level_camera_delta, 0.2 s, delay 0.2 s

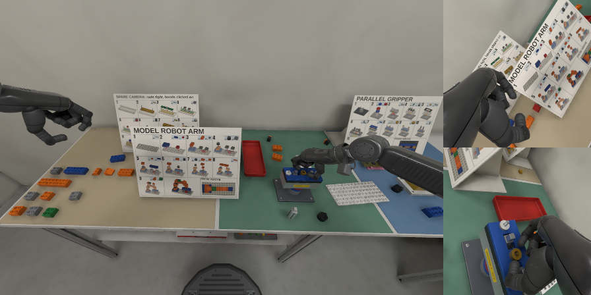R 314 501 359, -3 100 -4, -69 1 72, 15, tips 17 26 106, 17 68 108, 6 44 71, -10 40 61, -22 40 55. L -362 255 295, 0 100 0, -51 0 -86, 15, tips 17 -26 107, 17 -68 108, 6 -43 74, -10 -40 66, -22 -39 59. Base. Head 0 45. Camera 1470, 0 71 71, 100 0 0

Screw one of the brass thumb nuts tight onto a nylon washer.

R500465500500500500501t500500500i500500500m500500503r500500503l500500503 L500500500500500500501t500500500i500500500m500500500l500500500 B500500500 E500500
